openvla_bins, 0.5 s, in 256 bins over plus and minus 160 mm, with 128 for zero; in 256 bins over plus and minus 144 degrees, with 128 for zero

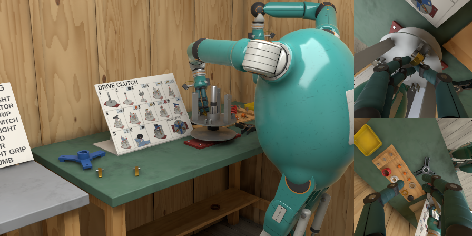R 378 -271 2097, 1 97 26, 20 25 -95, 37, tips 0 -27 145, 12 26 147, -12 27 147. L 123 -39 1949, 15 98 -15, 29 10 95, 0, tips 0 10 145, 12 -12 147, -12 -1 144. Base. Camera 604, -1 -96 -26

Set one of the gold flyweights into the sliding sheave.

128 128 128 128 128 128 75 128 128 128 128 128 128 128 128 128 128 131 130 128 128 128 0 128 128 128 128 128 128 128 128 128 128 128 128
